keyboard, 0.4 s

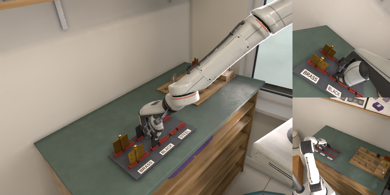R -34 586 670, -3 100 6, -71 -6 70, 0, tips 21 55 176, 34 76 178, 9 76 178, -14 61 79, -31 59 72. Base. Camera 671, -6 51 86, 99 11 0

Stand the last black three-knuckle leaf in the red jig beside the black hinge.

> r7 s1 z8 thumb 0 -5 0 index 0 6 0 middle 0 6 0
